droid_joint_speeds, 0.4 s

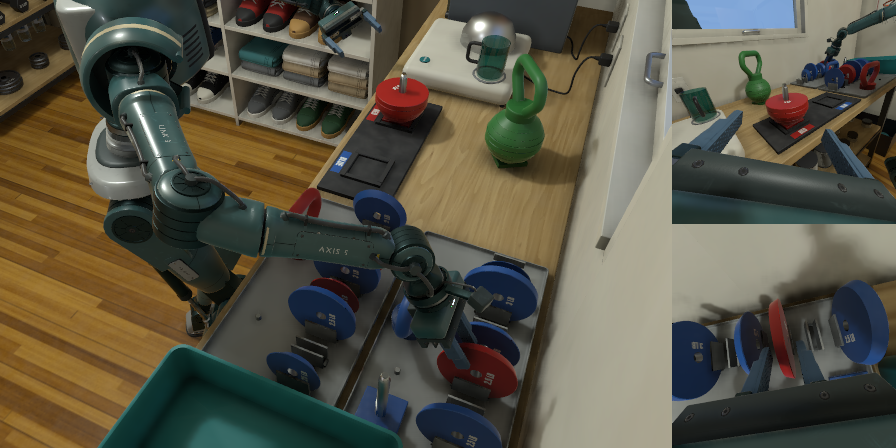R joints 86 80 -102 71 77 -48 -146, 496 -661 950, 43 -30 -85, -57 -82 0, 34. L joints 43 59 -59 70 -15 62 -127, 534 269 973, 34 -94 -9, -89 -29 -35, 110. Torso joints 434. Base. Camera 214 -1071 1712, 13 68 -72, 98 -19 0

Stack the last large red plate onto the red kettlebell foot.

[-0.12, -0.12, -0.02, -0.20, 0.10, 0.15, -0.06, 0.69, 0.00, 0.00, 0.00, 0.00, 0.00, 0.00, 0.00, 0.00, 0.000, 0.000, 0.000, 0.000]
